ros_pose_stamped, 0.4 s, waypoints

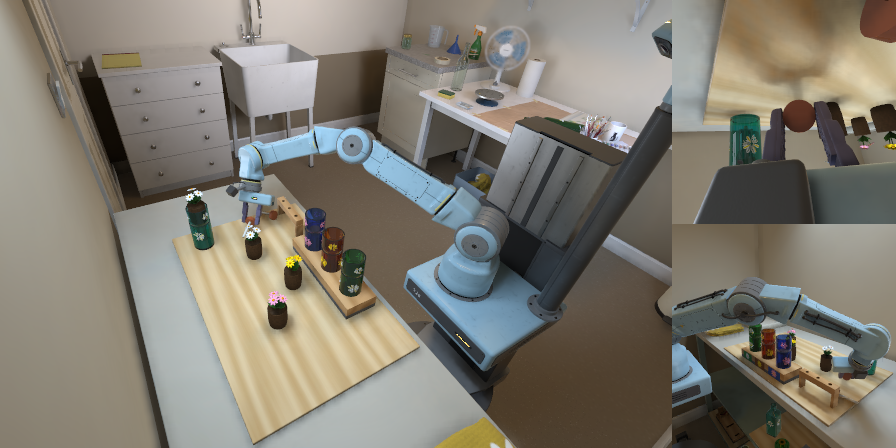R 531 -487 51, 36 39 -84, -74 68 0, 31. Base. Camera 790 405 762, -44 -65 -62, -85 52 6
pose: {position: {x: 0.5306, y: -0.4869, z: 0.0509}, orientation: {x: -0.387, y: 0.879, z: 0.111, w: 0.256}}
gripper: {position: 0.0305}
base: {forward: 0.0000, left: 0.0000, turn_left: 0.000}

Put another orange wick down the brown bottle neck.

pose: {position: {x: 0.5062, y: -0.4310, z: 0.1886}, orientation: {x: -0.420, y: 0.905, z: 0.020, w: 0.062}}
gripper: {position: 0.0293}
base: {forward: 0.0000, left: 0.0001, turn_left: 0.000}
